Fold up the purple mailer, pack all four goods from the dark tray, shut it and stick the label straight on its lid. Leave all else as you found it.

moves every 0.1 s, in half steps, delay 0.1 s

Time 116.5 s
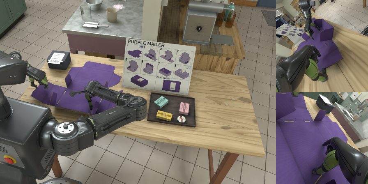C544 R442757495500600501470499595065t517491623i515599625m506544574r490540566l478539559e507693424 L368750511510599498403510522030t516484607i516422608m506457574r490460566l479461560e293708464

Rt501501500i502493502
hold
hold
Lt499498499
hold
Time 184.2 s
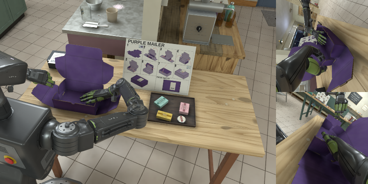C544 R454760485477597489404479521028t557603574i527641600m504653602r482645597l460623585e508700420 L382731500527586544405517526021t515472625i524435625m507435625r490460566l478460558e278694454

Rt498501500 L419486517454510483500e481518470
L410500524450510483500
L401522531448508483500
L415544529456504487500
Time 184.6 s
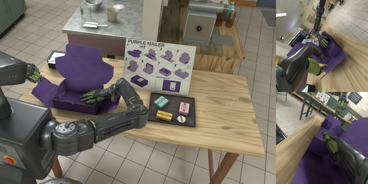C544 R454760485477597489404479521028t555604574i527641600m504653602r482645597l460623585e508700420 L364730503541591511410537523021t515472625i524435625m507435625r490460566l478460559e275697450

Rt501500500 L442564520469502491500
L471564511481502496500
Rt501499500 L492554503
L502532500
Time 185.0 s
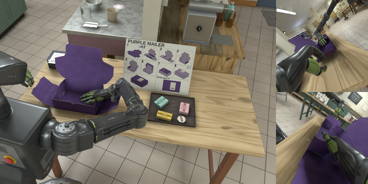C544 R453760485477597489404479521028t558603574i527641600m504653602r482645597l460623585e508700420 L353742506547588492414548516021t515472625i524435625m507435625r490460566l478460559e278703451

Rt498501501
hold
R502510496t496501501
hold
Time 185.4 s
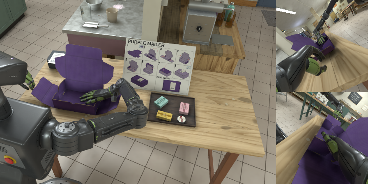C544 R454760485477597489404479521028t556604574i527641600m504653602r482645597l460623585e508700420 L354745506546588492413547516021t515472625i524435625m507435625r490460566l478460559e278704451

hold
hold
Rt500500499 L504498498
hold
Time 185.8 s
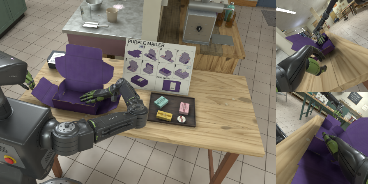C544 R454760485477597489404479521028t554604575i527641600m504653602r482645597l460623585e508700420 L354745506546588492413547516021t515472625i524435625m507435625r490460566l478460559e278704451

Rt499500499 L502498498
hold
Rt502499500
L504496498t500507500i500493500m500493500
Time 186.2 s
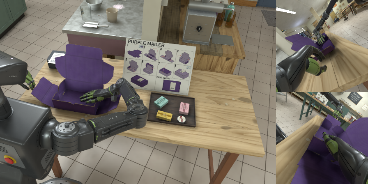C544 R454760485477597489405479521027t552604574i527641600m504653602r482645597l460623585e508700420 L354745506546588492413547516021t515472625i524435625m507435625r490460566l478460559e278704451

Rt504499501 L510496495t500516500i500483500m500483500
Rt501500501 L519494492500498500500
Rt501500501 L529484491498498496500i500490500
L537474490497500492500t500504500m499495500
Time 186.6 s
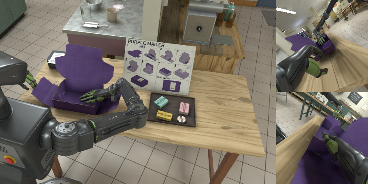C544 R454760485477597489404479521028t555604574i527641600m504653602r482645597l460623585e508700420 L356744505547588492413547515050t515485625i524420626m507421625r490460566l478460559e279704451

Rt501500500 L541468492499500490500m500497500
L539468492499500488500
Rt501500500i500500499 L537468492497500488500e505498508
Rt499500500 L539468492497500492500
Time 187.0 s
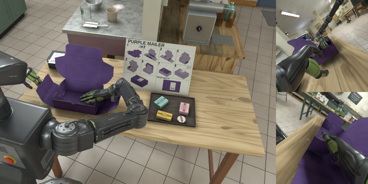C544 R454760485477597489404479521028t557604574i527641600m504653602r482645597l460623585e508700420 L365738503554584491417555514055t515488625i524419626m506418625r490460566l478460559e280705453

Rt499500500 L543472491500500498500
Rt497501500i500504495 L547476489502500504500m499499501
Rt500500501 L551480489503500508500
Rt499500500 L551484489501500508500
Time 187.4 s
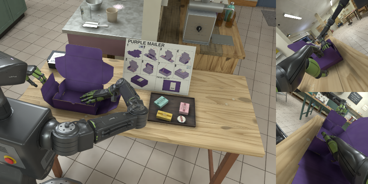C544 R454760485477597490404479521027t555604574i526640602m504653602r482645597l460623585e508700420 L374732502554584491418555514055t515488625i524419626m506418625r490460566l478460559e282704456

Rt502499500 L555490488501500506500
L557496488503500506500
Rt498501500 L557506488
L553512488500500504500m501501500e526504521
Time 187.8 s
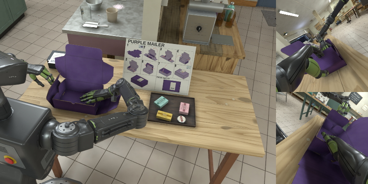C544 R454760485477597490404479521028t557603574i526641601m504653602r482645597l460623585e508700420 L386731499550586491415551515055t515488625i524419626m506417626r490460566l478460559e288706461

Rt501500500 L551522491500500504500
Rt501500500 L545522491
L527516493
Rt500499500 L508506495500498502500m500501500
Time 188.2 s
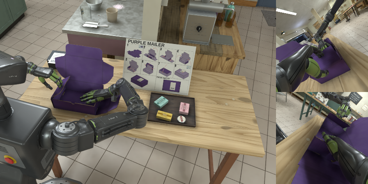C544 R454760485477597489404479521028t557604574i526641601m504653602r482645597l460623585e508700420 L396735498548587491414549515055t515488625i524418626m507418626r490460566l478460559e293708464

Rt501499500 Lm500500499
Rt500499500
Rt501499500 L502502500502500504500t500495500i500505500m500506500
Rt503499500 L516524496505502526500t500488500i500512500m500512501
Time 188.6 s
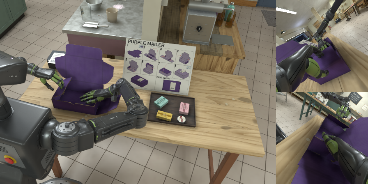C544 R454760485477597489405479521028t555603574i526641601m504653602r482645597l460623585e508700420 L396736498548588492414548515055t515488625i524418626m506418625r490460566l478460559e293707464

L527546493509502549500
Rt504499500 L523542493512500555500t500498500i500501500m500502500
Rt501500500 L510532497509500551500t501485497i499506499m499507499r500500499l501500499
Rt499501500 L502542498507500548500t503469490i498513497m499512496r500500497l501500498e544470532
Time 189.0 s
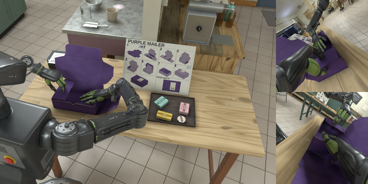C544 R454760484476597489405479521029t559603574i526641601m504653602r482645597l460623585e507700420 L399739497520598497404521517037t515480625i524428625m507429624r490460566l478460559e302700473

Rt498501500 L498550500507500544500t505458483i498519495m499518494e543476528
Rt496501500 L494556503506500540500t505459483r500500497l501500497
L492562501506500538500t504462485m500508498r500500497
Rt497501501 L488568501506500536500t503472489i498519497m500500501l500500498
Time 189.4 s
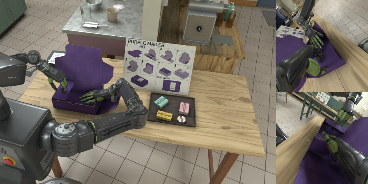C544 R453760484476596488405479521027t555604574i526641601m504653602r482645597l460623585e507700420 L400739497498600501401498517018t515470623i524428623m506446618r490460563l479460556e309694478

Rt497501501 L482570502505502532500t503476491i498515499m500496503r500500497l500500498
R501502506 L499502506500500500500t502480493i498510501m500494503l500500498
R499502506t500500501 Lr500499497l500499498
Lt502481494i499505501l500499498
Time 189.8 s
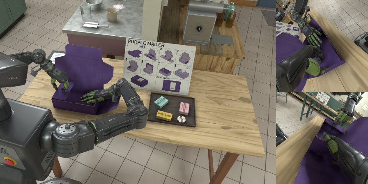C544 R454760485476596488405479521027t553605575i526641601m504653602r482645597l460623585e507700421 L401738498494600501401494515006t516462621i523439622m506442621r490460559l479460554e310693478

Rt502499500 Li500503500m500501500r500499498l500499498
Rt496501500 Lr500499498
Rt496502499 Lt498522507i501490504m501491504r500500508l501502508
Rt498501500 Li502488504
